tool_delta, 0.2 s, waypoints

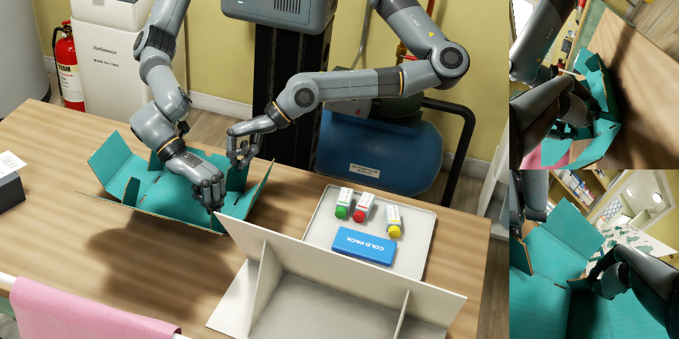R -58 926 985, 22 93 -28, 79 -34 -51, 0, tips 16 40 122, 24 51 123, 6 45 63, -14 43 56. L -7 923 1124, -18 88 -44, 98 14 -14, 0, tips 14 -42 122, 24 -51 124, 6 -45 63, -14 -43 57. Base. Camera 1001, 2 64 77, 100 -3 0

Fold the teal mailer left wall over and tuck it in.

R511501500500501497500t506524489i498477487m500500500r500500500 L494502503501497502500t509476488i498525486m500500500r500500500 B500500500
